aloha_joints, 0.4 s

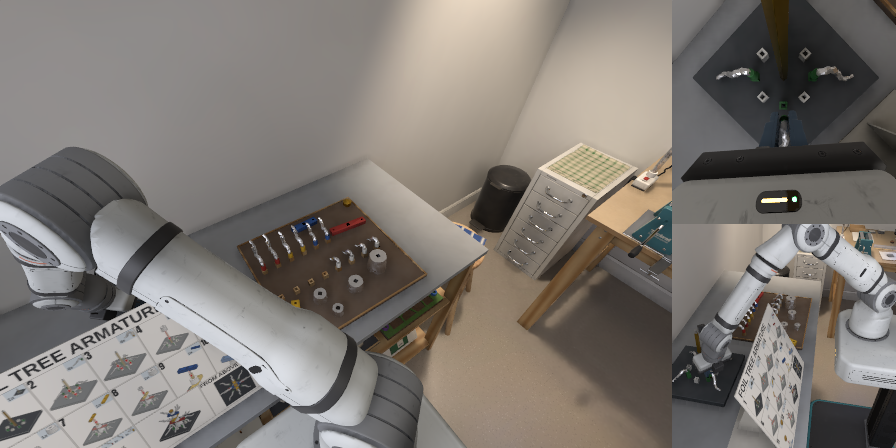R joints -35 47 96 -36 38 -75, 592 272 83, 28 -25 -93, -66 -75 1, 13. Torso joints 529. Base. Camera -10 105 781, 57 -39 -72, -57 -82 0
[-0.607, 0.825, 1.669, -0.636, 0.658, -1.306, 0.12, 0.529, 0.000, 0.000, 0.000]

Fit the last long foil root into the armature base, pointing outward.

[-0.599, 0.827, 1.677, -0.649, 0.634, -1.315, 0.10, 0.529, 0.000, 0.000, 0.000]
